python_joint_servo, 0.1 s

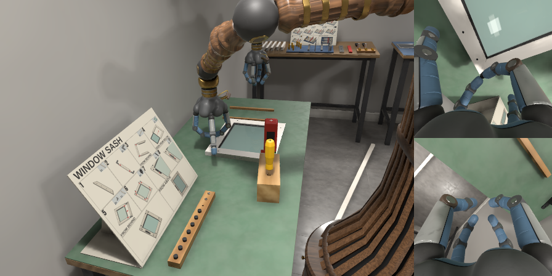R joints 71 95 -125 92 95 -55 29, 599 -594 104, 0 0 -100, 98 -20 0, 44, tips 0 -32 179, 32 0 179, 0 31 179, -31 0 179. L joints 20 87 -119 82 91 -61 78, 715 56 73, -1 0 -100, -96 -27 1, 7, tips 0 13 162, 122 0 174, 0 -14 162, -122 0 174. Torso joints 467. Base. Camera 442 1147 653, 23 -86 -46, -97 -23 -6
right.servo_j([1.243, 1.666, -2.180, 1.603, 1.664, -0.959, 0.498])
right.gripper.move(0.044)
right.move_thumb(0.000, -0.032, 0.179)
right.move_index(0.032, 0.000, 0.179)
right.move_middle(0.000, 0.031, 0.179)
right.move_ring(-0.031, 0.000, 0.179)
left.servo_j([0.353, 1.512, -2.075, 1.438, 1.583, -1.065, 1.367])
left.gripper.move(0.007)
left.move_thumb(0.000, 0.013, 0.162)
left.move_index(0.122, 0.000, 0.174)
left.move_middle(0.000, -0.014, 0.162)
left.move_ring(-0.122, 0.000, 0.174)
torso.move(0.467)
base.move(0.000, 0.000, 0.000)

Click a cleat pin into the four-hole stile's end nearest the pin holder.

right.servo_j([1.244, 1.667, -2.180, 1.605, 1.663, -0.959, 0.500])
left.servo_j([0.315, 1.489, -2.081, 1.399, 1.573, -1.049, 1.376])
left.gripper.move(0.000)
left.move_thumb(0.000, 0.011, 0.161)
left.move_middle(0.000, -0.010, 0.159)
